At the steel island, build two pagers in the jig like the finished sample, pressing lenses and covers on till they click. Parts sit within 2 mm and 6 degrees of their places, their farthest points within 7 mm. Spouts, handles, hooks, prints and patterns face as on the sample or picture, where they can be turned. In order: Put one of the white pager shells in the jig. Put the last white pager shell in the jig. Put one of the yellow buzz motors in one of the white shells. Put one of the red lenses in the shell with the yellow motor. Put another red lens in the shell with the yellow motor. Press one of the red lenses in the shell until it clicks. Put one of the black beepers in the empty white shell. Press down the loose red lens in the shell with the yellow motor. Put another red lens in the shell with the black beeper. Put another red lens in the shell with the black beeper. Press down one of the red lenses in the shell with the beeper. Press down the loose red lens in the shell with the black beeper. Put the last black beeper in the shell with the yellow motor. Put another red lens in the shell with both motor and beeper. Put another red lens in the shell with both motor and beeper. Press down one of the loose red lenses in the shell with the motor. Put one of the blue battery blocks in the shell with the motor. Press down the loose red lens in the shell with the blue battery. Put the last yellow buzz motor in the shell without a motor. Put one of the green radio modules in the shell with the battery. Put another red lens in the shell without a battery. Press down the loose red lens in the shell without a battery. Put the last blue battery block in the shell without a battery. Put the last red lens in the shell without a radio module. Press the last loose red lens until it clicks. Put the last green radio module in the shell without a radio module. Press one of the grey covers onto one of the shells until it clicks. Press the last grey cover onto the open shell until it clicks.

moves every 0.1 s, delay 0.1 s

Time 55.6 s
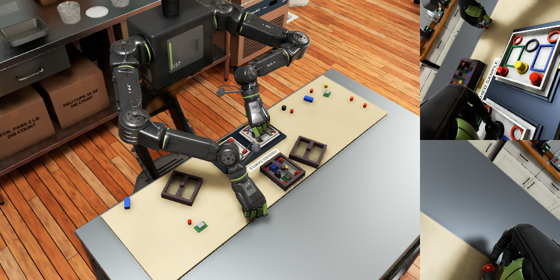C547 R536784437500600500565500424005t517532606i518562608m506543574r490540566l479539559e446719472 L547777519520598504481500598005t518468607i518440608m506455564r490459558l478459553e587731596

Rt500501500i500495500 L500501501498500513500
R500499501t500502500i500495500 L501501501498500512500
Rt500499499i500499499 L501499501498500507500
Rt501502499i501497498m500501499r500500499l500500499 L500499501499500503500
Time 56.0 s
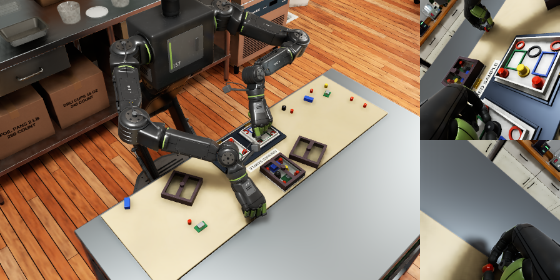C547 R536784437500600500565500424002t517533607i518558609m506543574r490540566l479539559e446719472 L546778519503600501480500598005t517468606i518440608m506455564r490458557l478459553e588733603

Rt501503498i501497497m501500497r500500497l500500497
Rl501500497
Rt500504499i500496499m500500497r500500497
Rm500500497r500500497l501501498
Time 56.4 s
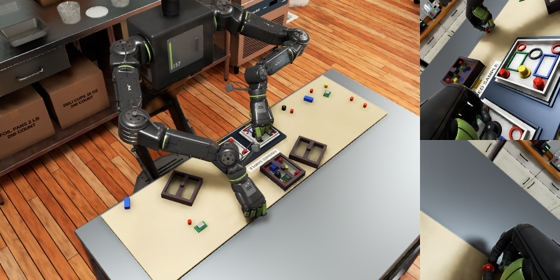C547 R536784437500600500565500424001t518534606i519557607m507543572r490540563l479540557e446719472 L546779519500600500480500598005t517468606i518440608m506455564r490458557l478459553e588733605

R500498502m500500497l500500498 Lt500498499i501504498
R499493504500499501500m500500497r500500497l500500498 Lt500499500i500501500
R499488508499498501500m500500497l500500498 L499500501t500501500i500499500
R499486521499494501500 Lt500504501i500497500
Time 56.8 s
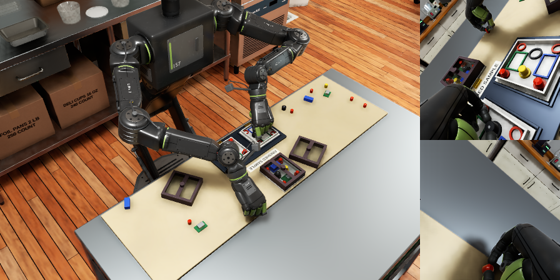C547 R536783437499600500566500425001t517534606i518557608m507543568r490540560l479540554e446719472 L546779519501600500480500598005t517468607i518440608m506455564r490458557l478459553e588733605

R499487535498490502500m500501498r500501498l500501499 L499500501t500505500i500495499
R500487545497487503500 L499499501
R501488552496485503500 L500496501t500501499i499497500m500501503r500500502l500500502
R501489555496485503500t500504498m500501499r499502499l500501499 L501491501m500500506
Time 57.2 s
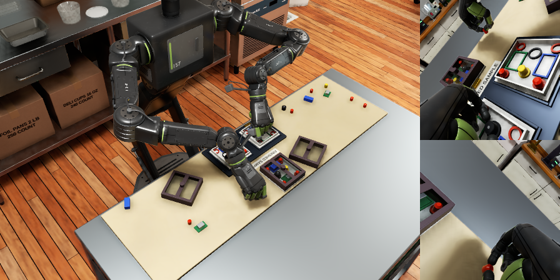C547 R536777451497600496575500434001t517534607i518557608m506544565r490541558l479541553e443715471 L546779519501600500480500598013t517473607i518435608m506455564r490458557l478459553e588733605

R500491555496485503500 L505488503500499500500m500501507r500502506l501503503
R500493555496484503500 L516489508500497500500m500500506l501502503
R500493555496484503500 L529491512500494500500m500500504r500501504l500500503
R501494556496484503500 L539493516500493500500m500500503r500500502l500499503
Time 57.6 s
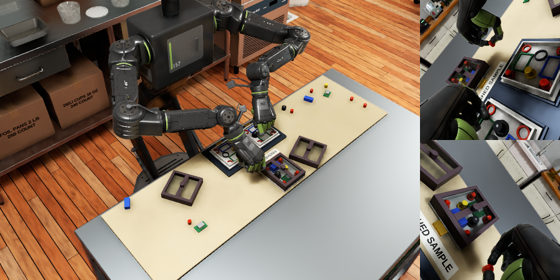C547 R537774474495599489589499454002t517534606i518557608m506545564r490542557l478542552e444712471 L550775520501600500479500598012t517472606i517434608m506456571r490460562l479461556e589731607

R501495556496484502500 L545495518500492500500r500500502l500500502e505488534
R500496555495484502500 L546496519500492500500r500500502
R500497554495484501500 L546496518500492500500t501500500
R500500555496484501500 L545498518500492500500l501500501
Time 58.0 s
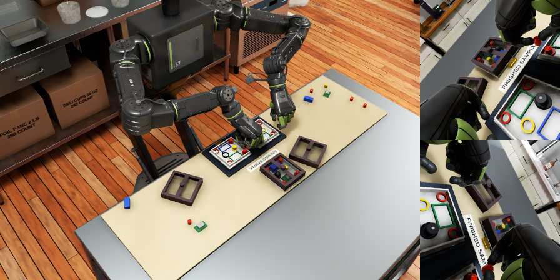C547 R537771496495598482597500474002t517534606i518557608m506545564r490543557l478542552e451710473 L566773527501600500469500595012t517472606i517434608m506457574r490460565l478460559e591726622

R499502552496485501500 L545498518500492500500
R499505540497489500500 L546499518500492500500
R499507525498493500500 L546499518500492499500
R498505512 L545499518500491499500
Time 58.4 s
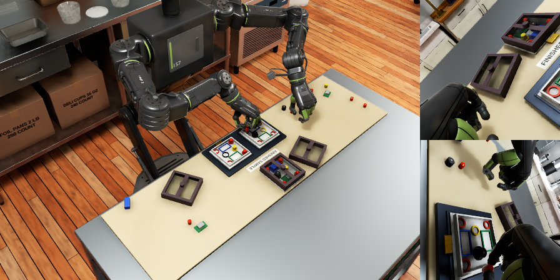C547 R538772520499597474600500498002t517534606i518557608m506545564r490543557l478542552e462711477 L590772536500600500456500590012t518472606i517434608m506457574r490460566l479461560e591724634

R498501503500499500500 L545499517500491500500
L545500517500492500500
L545500518500492499500e498495510
L545500518500492499500e499494507
